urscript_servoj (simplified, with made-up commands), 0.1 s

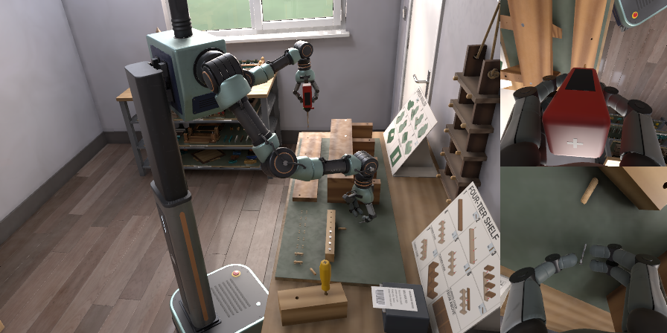R joints 12 26 66 26 -80 -99, 460 -445 843, 0 0 -100, 2 100 0, 16, tips 0 -17 129, 12 16 131, -12 15 130. L joints 49 -10 59 -4 -107 -29, 647 140 1090, 3 -4 -100, -82 57 -5, 35, tips 0 25 144, 12 -28 146, -12 -27 147. Torso joints 887. Base. Camera -380 -1300 1784, 37 78 -51, 87 -48 -10
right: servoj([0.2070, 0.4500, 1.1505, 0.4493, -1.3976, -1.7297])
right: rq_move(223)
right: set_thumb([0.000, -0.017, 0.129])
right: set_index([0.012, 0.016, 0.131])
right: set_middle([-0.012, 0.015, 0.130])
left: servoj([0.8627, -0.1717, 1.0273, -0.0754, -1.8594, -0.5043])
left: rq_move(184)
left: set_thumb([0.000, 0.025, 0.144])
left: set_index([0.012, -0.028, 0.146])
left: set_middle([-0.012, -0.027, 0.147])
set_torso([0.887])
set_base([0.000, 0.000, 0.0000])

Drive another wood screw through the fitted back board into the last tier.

right: servoj([0.2015, 0.4557, 1.1674, 0.4570, -1.4051, -1.7076])
right: set_thumb([0.000, -0.018, 0.129])
right: set_middle([-0.012, 0.016, 0.130])
left: servoj([0.8622, -0.1720, 1.0317, -0.0757, -1.8625, -0.5044])
left: rq_move(214)
left: set_thumb([0.000, -0.008, 0.128])
left: set_index([0.012, 0.000, 0.136])
left: set_middle([-0.012, 0.001, 0.135])
set_base([0.000, 0.000, 0.0002])
